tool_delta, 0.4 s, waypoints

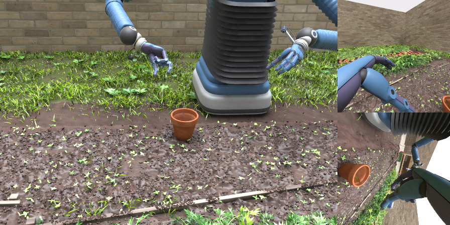R -24 502 1368, 30 58 -76, 94 -4 34, 29, tips 16 9 144, 15 73 142, 6 34 81, -9 32 70. L 447 444 1273, -74 65 -17, -1 25 97, 116, tips 15 27 139, 24 -111 142, 6 -111 143, -9 -31 70. Camera 896, 1 46 89, 100 -2 0

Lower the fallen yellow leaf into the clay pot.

done
